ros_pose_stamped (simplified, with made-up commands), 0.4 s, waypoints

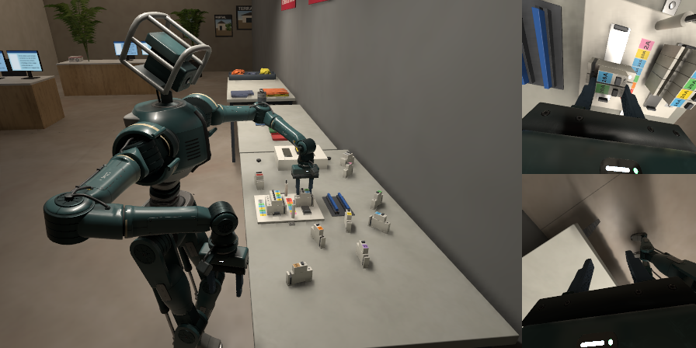R 330 -413 145, -1 -1 -100, -100 0 1, 58. L 484 280 76, 0 -1 -100, -96 -27 0, 43. Base. Camera 534 -1012 752, -17 89 -42, 98 18 0
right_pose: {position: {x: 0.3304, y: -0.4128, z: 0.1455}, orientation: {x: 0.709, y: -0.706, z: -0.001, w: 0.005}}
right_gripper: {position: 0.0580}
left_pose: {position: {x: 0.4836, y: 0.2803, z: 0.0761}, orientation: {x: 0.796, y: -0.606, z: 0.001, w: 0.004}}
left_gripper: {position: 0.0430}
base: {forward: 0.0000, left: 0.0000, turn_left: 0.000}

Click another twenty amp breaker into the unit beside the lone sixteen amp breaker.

left_pose: {position: {x: 0.4835, y: 0.2806, z: 0.0548}, orientation: {x: 0.796, y: -0.606, z: 0.001, w: 0.003}}
left_gripper: {position: 0.0320}
